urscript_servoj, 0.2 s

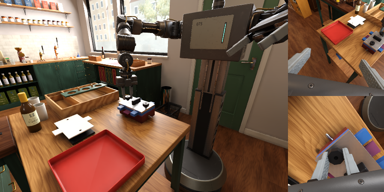R joints 96 28 -120 89 -63 6 89, 562 -258 93, 0 0 -100, -88 47 0, 31. L joints 81 61 -56 132 -65 -14 -77, 532 231 361, 64 -50 -58, -72 -66 -22, 110. Torso joints 871. Camera 1011 280 382, -68 -62 -38, -67 74 -2
servoj([1.6771, 0.4872, -2.0878, 1.5452, -1.1054, 0.1031, 1.5454]) # right
rq_move(184) # right
servoj([1.4120, 1.0637, -0.9853, 2.3125, -1.1399, -0.2495, -1.3373]) # left
rq_move(0) # left
set_torso([0.871])

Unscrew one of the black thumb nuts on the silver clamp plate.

servoj([1.7178, 0.4616, -2.1782, 1.5546, -1.0297, 0.1386, 1.0371]) # right
rq_move(254) # right
servoj([1.4074, 1.0653, -0.9857, 2.3102, -1.1359, -0.2505, -1.3428]) # left
set_torso([0.872])
